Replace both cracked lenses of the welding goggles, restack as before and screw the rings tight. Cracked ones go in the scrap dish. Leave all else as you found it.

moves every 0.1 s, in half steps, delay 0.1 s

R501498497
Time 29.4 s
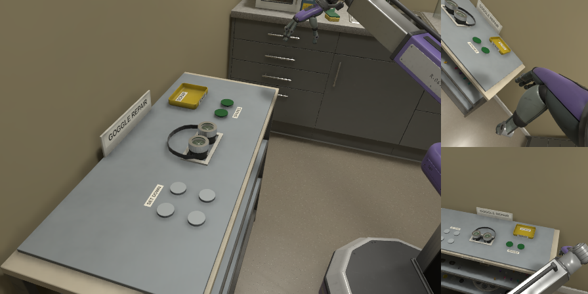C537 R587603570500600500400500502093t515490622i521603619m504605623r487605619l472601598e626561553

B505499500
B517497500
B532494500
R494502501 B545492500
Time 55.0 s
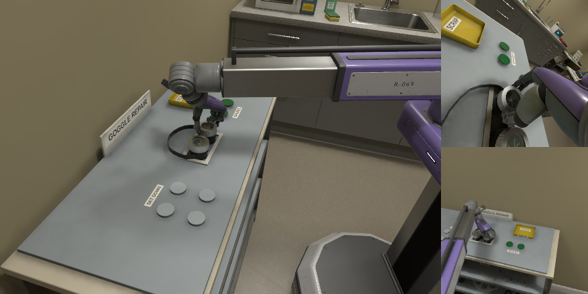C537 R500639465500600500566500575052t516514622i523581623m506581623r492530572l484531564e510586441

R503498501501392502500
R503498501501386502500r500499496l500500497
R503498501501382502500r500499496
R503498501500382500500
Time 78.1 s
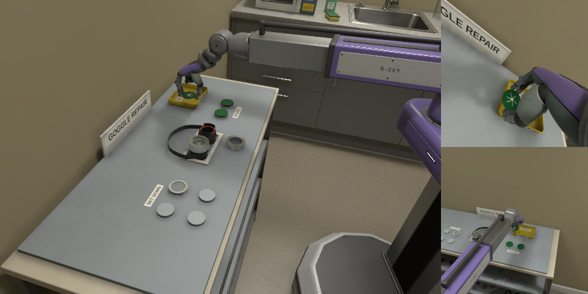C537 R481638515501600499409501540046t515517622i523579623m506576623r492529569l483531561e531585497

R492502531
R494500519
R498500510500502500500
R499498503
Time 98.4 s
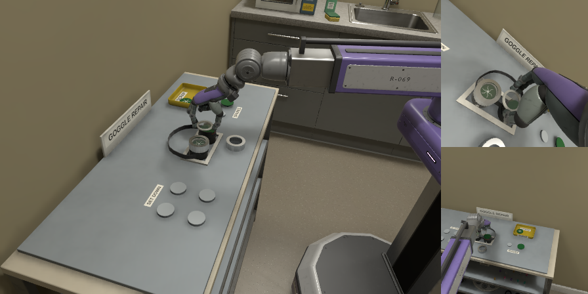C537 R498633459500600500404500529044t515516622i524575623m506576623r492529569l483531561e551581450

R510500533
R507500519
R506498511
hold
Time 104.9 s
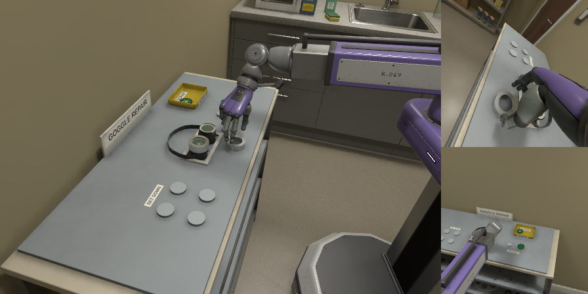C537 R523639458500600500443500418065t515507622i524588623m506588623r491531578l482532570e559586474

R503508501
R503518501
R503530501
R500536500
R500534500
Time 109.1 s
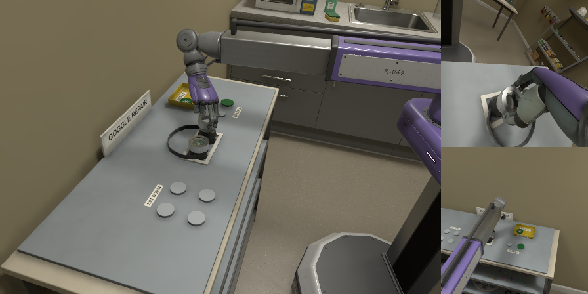C537 R501632465501600500543500410052t514513622i523580623m506581623r492528565l483531556e509581481

hold
hold
R503504501500496500500
R503510501500492500500
R503520501500490500500
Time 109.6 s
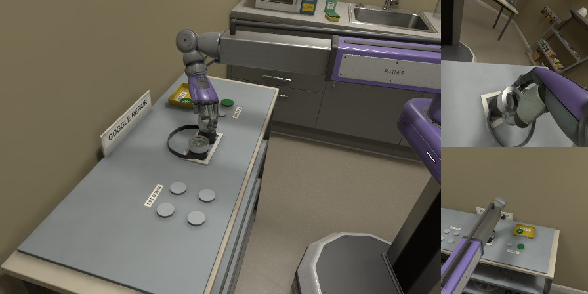C537 R501633465501600500544500410052t514513622i523580623m506581623r492528565l483531556e509581481

R503524501500490500500
R503524501500490500500
R503518501500490500500
R503512501500492500500
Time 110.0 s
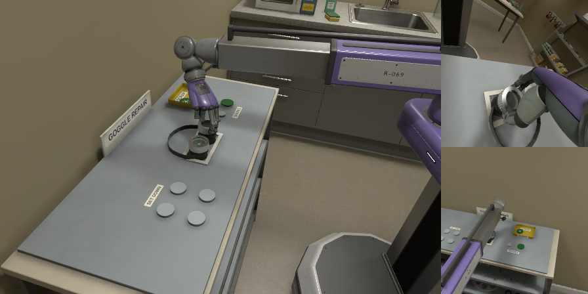C537 R501637465501600500550500413052t514513622i523580623m506581623r492528565l483531556e508585481

R501508502
R500504500
hold
hold
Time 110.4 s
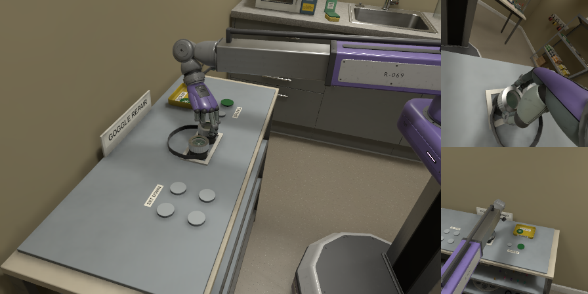C537 R501639465501600500552500415052t515514622i523580623m506581623r492528565l483531556e507587480

hold
R500500500500514500500
R500500500500532500500
R500502500500562500500
R500502500498590501500
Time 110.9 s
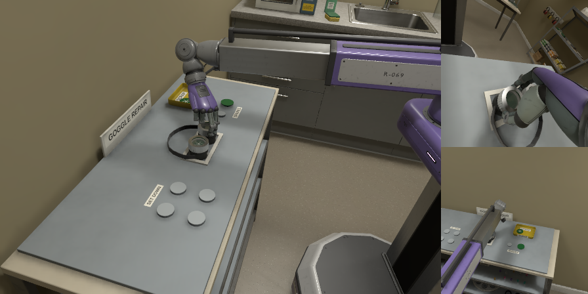C537 R501639465501600501541500409052t514514622i523580623m506581623r492528565l483531556e509586481

R500502500499610503500
R501502502499620503500
R501500502500622500500
R501502502498624501500
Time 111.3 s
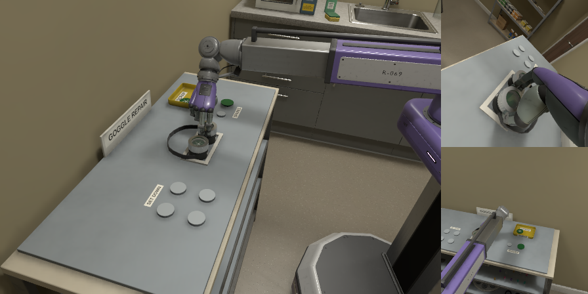C537 R501639465501600500473501404052t514514622i524580623m506581623r492528565l483531556e525586484

R501502502499624503500
R501502502501624502500
R501502502501624502500
R501502502501624502500
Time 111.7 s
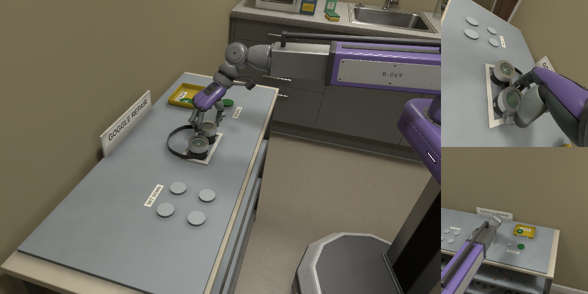C537 R500639465501600500412501452052t514514622i524581623m506581623r492528565l483531556e544586476

R504502503501624502500
R503502501501624502500
R503502501501622502500
R501502502503622501500
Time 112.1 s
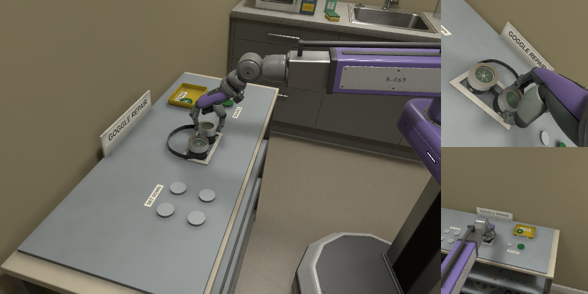C537 R500639465501600499404501528052t514514622i524581623m506582623r492528565l483531556e552586459

R502502504503624501500
R502502504503624501500
R504502503502624499500
R503500501502624499500
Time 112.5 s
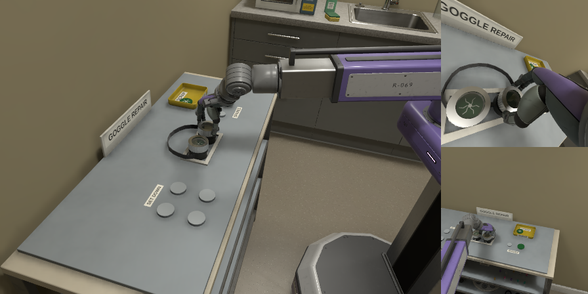C537 R500639465499600499452500588052t515514622i524581623m506582623r492528565l483531556e544586443

R501500502502624499500
R503502501502624499500
R503502501501620497500
R503500501499612498500
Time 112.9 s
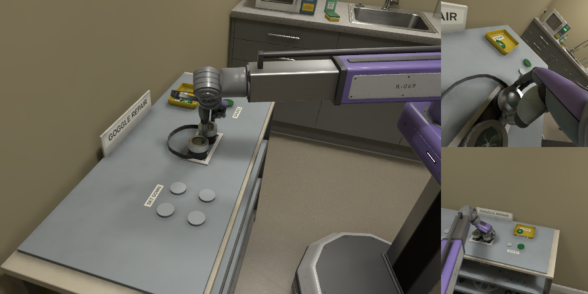C537 R500639465499600500529500596052t515514622i524581623m506582623r492528565l483531556e524586437

R503500501499592498500
R503500501499570498500t502523495i499487500m500487498r500501499
R502500499501540497500t500508499i500496500m500496499r500500499
Rt500499500i500501500m500501500r500499500
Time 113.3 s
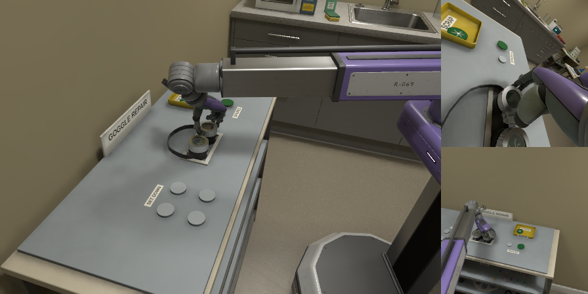C537 R500639465499600500575500566052t515514622i524581623m506582623r492528565l483531556e508587442

R503498501r500499500
R503496501498496501500t500499500i499500500
R503492501498484501500t500499500i499500500m500501500
R503490501500466500500t499497500i500503500m500503500
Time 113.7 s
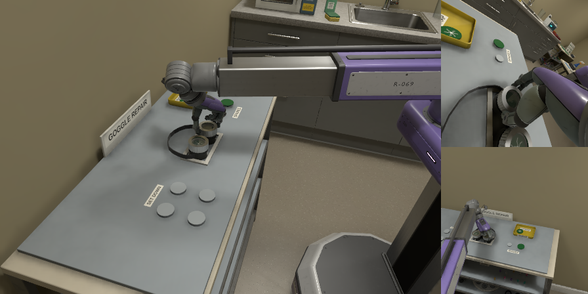C537 R500639465500600500576500565057t515512622i524584623m506584623r492527565l483531556e507587443

R503492501500432500500t499494500i500505500m500506500r500500503l500499504
R503496501500404500500t500496500m500504500r499502508l500500504
R503498501500386500500t500498500i500501500m500501500r499502507l499500507
R503498501501380502500t500501500
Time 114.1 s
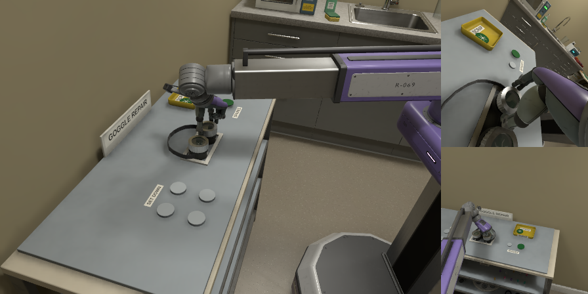C537 R500638465500600500539500592066t515507622i524588623m506588623r492528570l483531560e515586438

R503498501501380502500t500501500r500502506l500501509
R503498501499378503500r500501503l500500506
R503498501499378503500r500501503
R503498501499378503500r500501502l500501502
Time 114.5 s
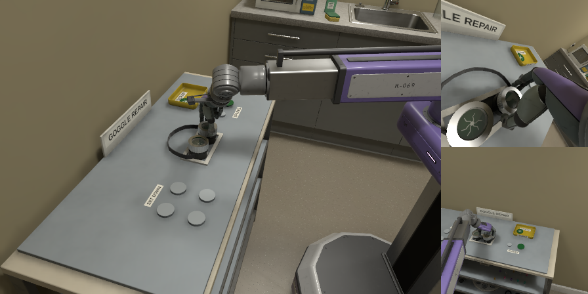C537 R500638465501600500463501593064t515508622i524587623m506588623r491530576l482531568e536585439

R503498501499380503500l500501502
R503498501499380503500l500501502
R504498503499380503500
R502496504497382504500
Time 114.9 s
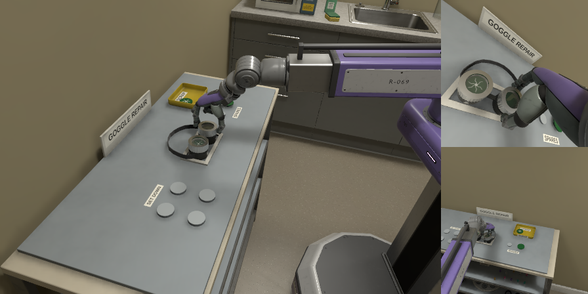C537 R501638464501600500408501540064t515508622i524587623m506588623r491531578l482532570e551585451

R500496504497380504500
R499498503496380502500
R500498500496380502500
R500498500496378502500
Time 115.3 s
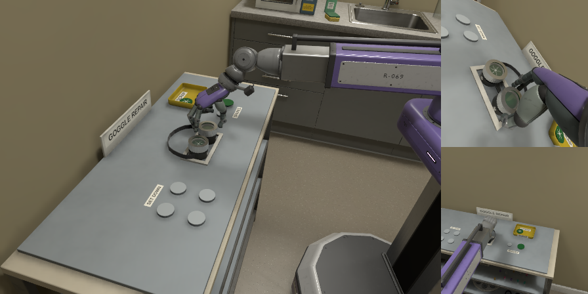C537 R501638465501600501406501465064t515508622i524587623m506588623r491531578l482532570e550585468

R501496502498378501500
R499498503497378499500
R501498502497380499500
R500498500496378497500
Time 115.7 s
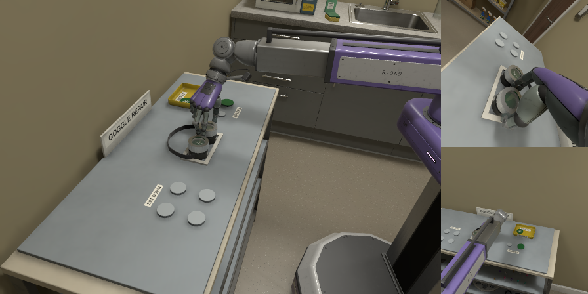C537 R500638465500600501458501409064t515508622i524587623m506588623r491531578l482532570e535585482

R500496500499378498500
R500498500499384498500t500501500i500498500m500498500
R501500502499406498500t500504500r500500499
R502504499498436496500t501511499i500494501m500494500r500499497l501500498
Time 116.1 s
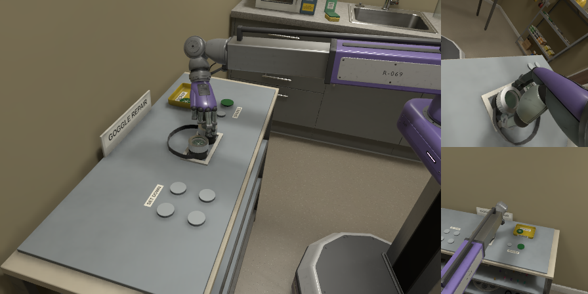C537 R500638465499600500532501405063t515508622i524586623m506587623r491531578l482532570e515586483

R503504501501466497500t500502500i500498500m500498500r500500499l500500501
Rt500499500i500497500m500495500
R502500499t500496500i500505499m500495500
hold
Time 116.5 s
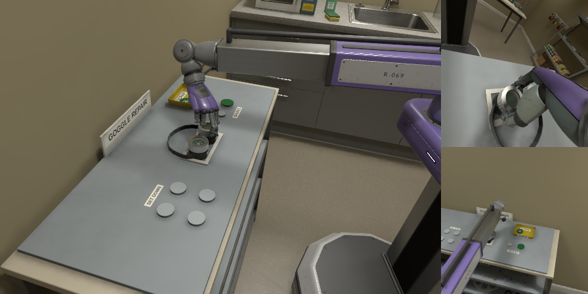C537 R501639465500600500552500414057t515511622i524583623m506583623r492531578l482532570e507587480

Rt500510499i499500500m500496499r500500499l501500499
Rt501523496i499490501m500491498r500499496l501500497
Rt502532493i499484501m500486497l502499496
Rt502528493m500484496r500499496l502499496
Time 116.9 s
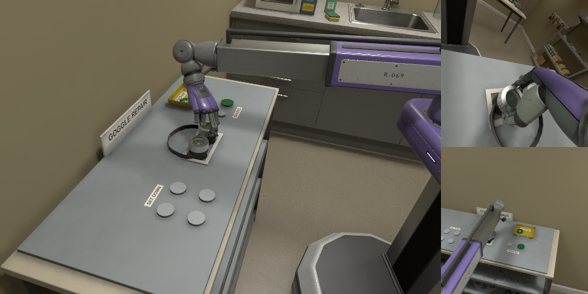C537 R500639465500600500552500414053t515514622i523583623m506581623r492531576l482532568e507587480

Rt502528493i499488500m500482496r500499496l502500496
Rr500499496l501500496
Rt502529493r500499496l501499496
Rr500499496l501499496
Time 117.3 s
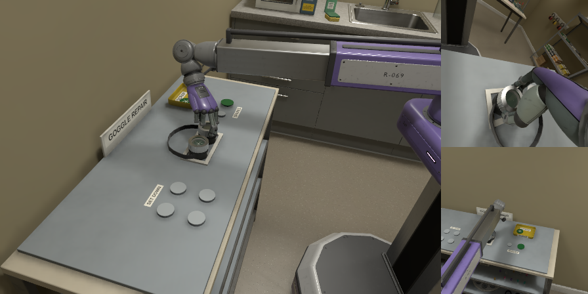C537 R500639465500600500552500414052t515514622i523582624m506581623r492530572l483531563e507587480

R502498499t502529492r500499496l501500496
Rr500499496
Rr500499496
Rr500500496l500501498
hold
R503498501500510500500
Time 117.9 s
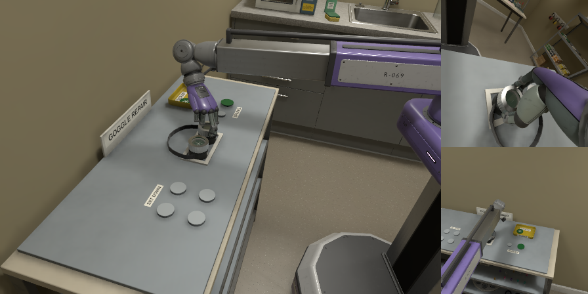C537 R500639465500600500552500414052t515514622i523582624m506581623r492528566l484531557e507587480

R503498501500528500500r500500497
R503498501500556500500
R504498500498582501500
R504498500498602501500
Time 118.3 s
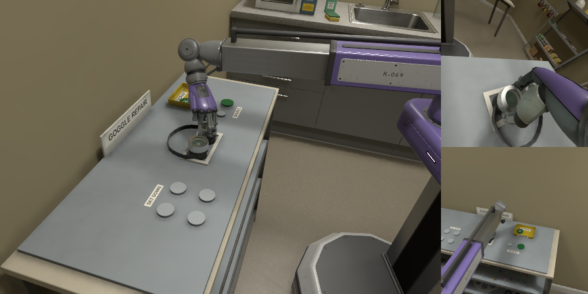C537 R500639465500600501530501405052t515514622i524582624m506581623r492528564l483531556e511587482

R504498500498614501500
R502498499500620500500
R502498499500620500500
R504500498501622502500
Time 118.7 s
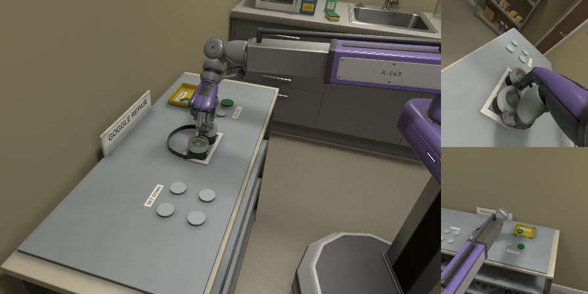C537 R500639465501600500459501409052t515514622i524582624m506581623r492528564l483531556e529587484

R504500498501622502500
R504500498501622502500
R502500499501622502500
R502500499501620502500
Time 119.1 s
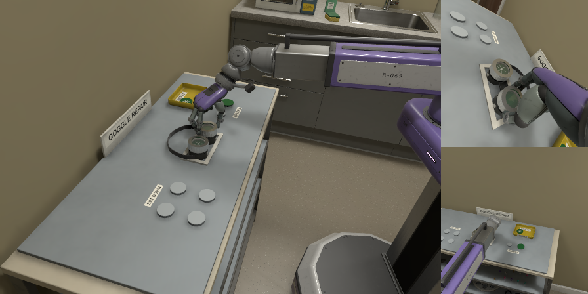C537 R501639465501600499407501464052t515514622i523582624m506581623r492528564l483531556e547586473

R502500499501620502500
R502500499503620501500
R502500499503622501500
R502498499503622501500
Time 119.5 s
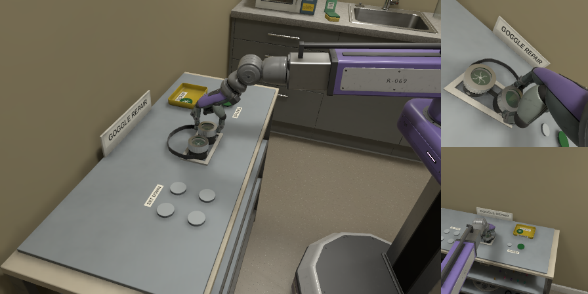C537 R501639465501600498408501540052t515514622i524582624m506581623r492528564l483531556e553586456

R502498499503622501500
R500498500504622498500
R500500500504620498500
R500500500502620499500t503528492
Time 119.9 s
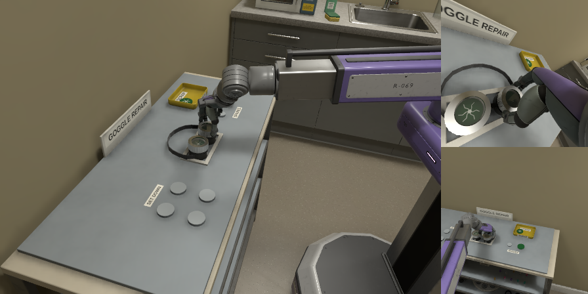C537 R501639465499600499463501593052t515515622i524582624m506581623r492528564l483531556e542586441

R500498500502622499500
R501498502501620497500
R501498502501616497500
R501498502499600498500
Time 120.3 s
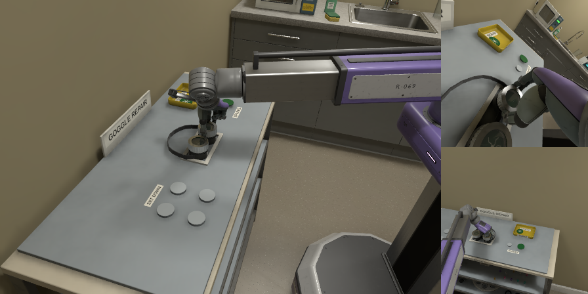C537 R501639465499600500538500592052t516514622i524582624m506581623r492528564l483531556e522587437

R501498502499582498500
R501498502499552498500t501515497i499494500m500491498r500500499
R501498502499526498500t499500500i500501500m500501500r500500501
Rt500499500r499500500
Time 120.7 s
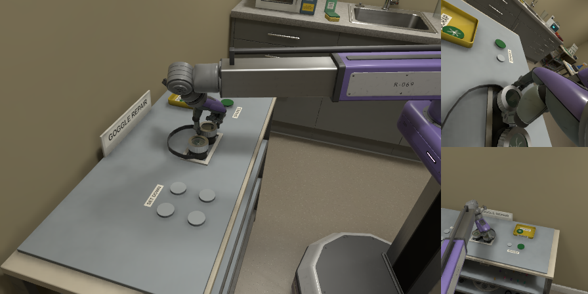C537 R500640464499600501576500565053t516514622i524583624m506582623r492528564l483531556e508587442

R503496501t500499500r500500499
R503494501499490498500i500501500m500501500r500500499
R503490501500476500500t500499500
R501490502500448500500t500497500i500503500m500503500
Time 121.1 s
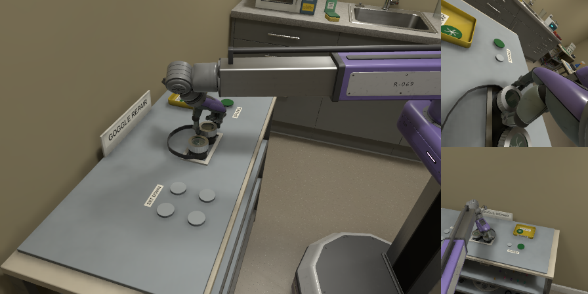C537 R500639465500600500575500566057t516512622i524585623m506583623r492528565l483531556e507587443

R503494501500418500500i500502500
R503498501500392500500i500501500r500500501l500500501
R504498500501382502500t500498500i500502500m500502500r499501506l499500502
R503496501501380502500l499500508
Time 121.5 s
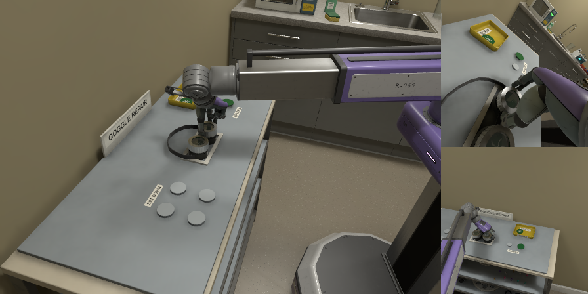C537 R500638465500600499530500595062t516509622i524587623m506586623r492528565l483531556e518586438

R503498501501380502500r499502510l499500511
R503498501501378502500r500502508l500501508
R503498501499380503500l500502504
R503498501499380503500i500499500r500501503l500501502
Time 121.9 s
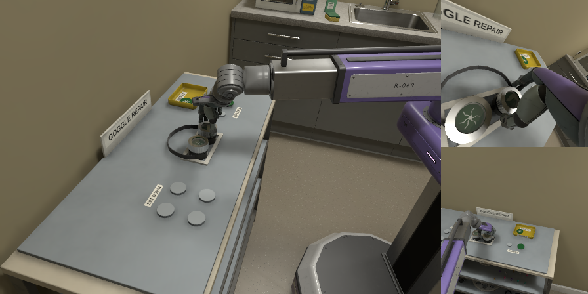C537 R500638465501600500455500589065t516508622i524588623m506587623r492530576l482532566e539586440

R503498501499378503500l500500504
R503498501499380503500i500499500l500500504
R502498504499380503500
R502498504499380503500
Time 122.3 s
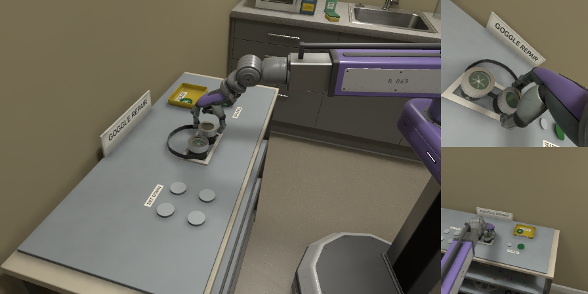C537 R501638464501600500405501531064t516508622i524587623m506587623r491531578l482532570e552585453

R501498502496380502500
R500498500496380502500
R498498501496378502500
R501498502496378502500
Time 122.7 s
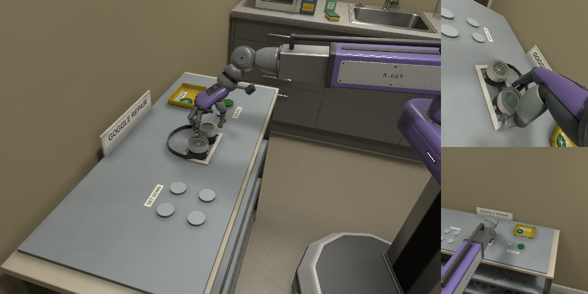C537 R501638464501600501410501456064t516508622i524587623m506587623r491531578l482532570e549585470

R501498502497380499500
R501498502497380499500
R500498500497378499500
R500498500499378498500
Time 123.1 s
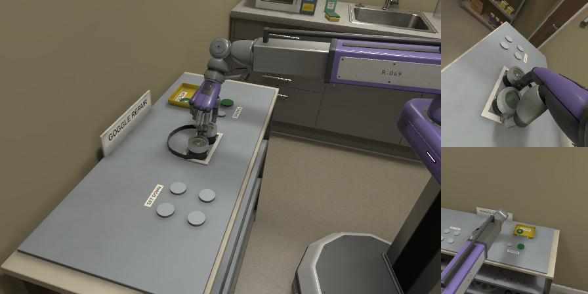C537 R501638465499600501467501406064t516508622i524587623m506587623r491531578l482532570e533586483

R500496500499380498500
R500498500498394496500t500502500m500499500
R500502500498418496500t500508499i500496500m500496499r500500498l501500499
R502506499501450497500t499501500i500499500m500499500r500500499l500500501
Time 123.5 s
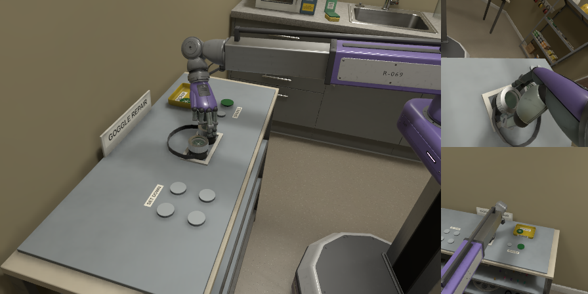C537 R500639465499600500538500407063t516508622i524587623m506587623r491531578l482532570e513586483

R502504499501476497500t499503500i500496500m500496500l500500501
Rt499497500i500496500m500495500
hold
R503498501i500496500m500495500
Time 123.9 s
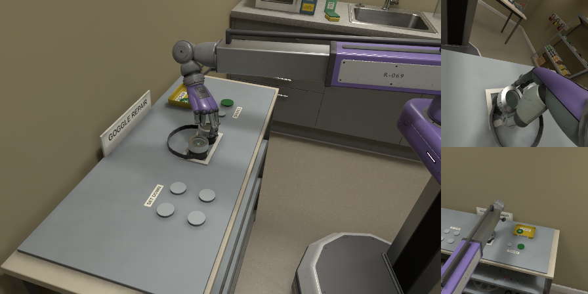C537 R500639465501600500552500415057t515510622i524582623m506582623r491531578l482532571e507587480

Rt501500500i500501500m500499500
Rt501513499i499496500m500494499r500499498l501500499
Rt502525496i499490499m500489497r500499496l502499496
Rt502531493i499485499m500485496
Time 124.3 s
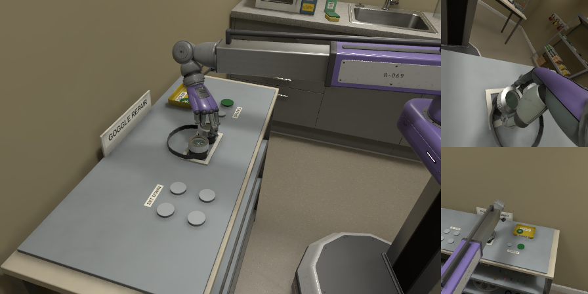C537 R501640465501600500552500415054t515511622i523581623m506580623r492531578l482532570e507587480

R503498501498504501500m500484496r500499496l502499496
R502498499498520501500t502531492i499483498m500481495r500499496l502499496
R503498501500542500500r500499496l501499496
R502498499500572500500r500499496l501499496
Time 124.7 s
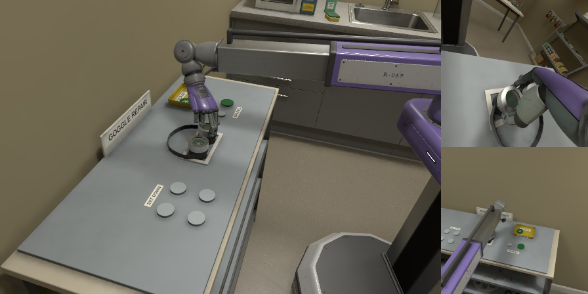C537 R500639465501600500546500411052t515513622i524580623m507580623r492530573l484530564e508587481

R503500501500596500500r500499496l501500497
R503500501501612502500r500499496l501500497
R503498501501620502500t502529492i498484498r500499496
R503498501499624503500t502528493i498485499m499482496r500499496l500501498
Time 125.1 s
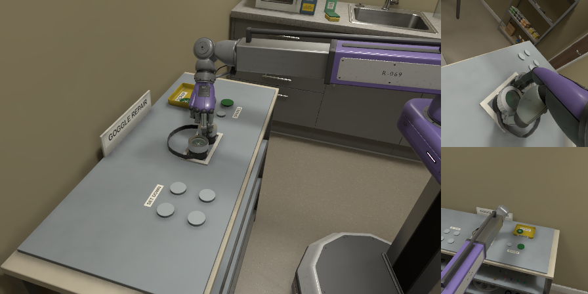C537 R500640465501600501486501401052t515513622i524579623m507580623r492529569l484530560e521587484

R503500501499624503500t502527493m499483496r500500496
R503500501499624503500t502526493i498486498l500501499
R503500501501624502500t503528493i498484498m499482496r500500497l500501499
R503500501501622502500t503530492m499481495r500500497
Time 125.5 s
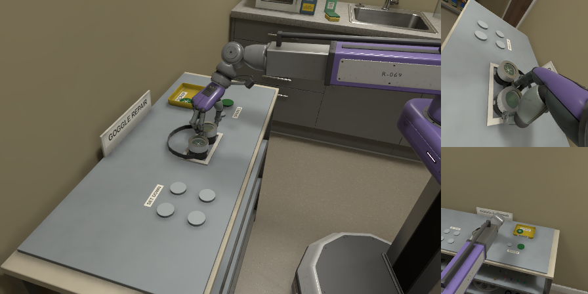C537 R500640465501600500419501441052t515513622i524580623m507580623r492528566l483531557e542587478

R504500500501622502500t503529492
R504500500501622502500t503528493m499482496
R504500498501620502500t502526494i499485499
R502500499503620501500
